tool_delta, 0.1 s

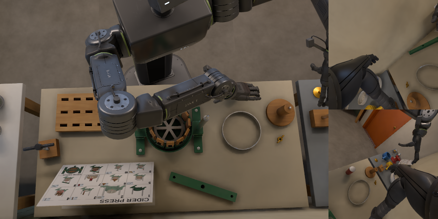R 242 939 242, 4 98 -19, 96 1 27, 81, tips 13 -31 89, 18 110 90, 3 111 91, -10 111 88, -26 106 69. L 507 907 274, 0 99 -11, -4 11 99, 81, tips 13 31 89, 17 -110 90, 3 -111 91, -10 -111 88, -26 -105 70. Base. Camera 2048, 0 98 21, 100 0 0

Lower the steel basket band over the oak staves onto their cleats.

R500500500500500500500t500500500i500500500m500500500r500500500l500500500 L501500500500500500500t500500500i500500500m500501500r500501500l500500499 B513510555
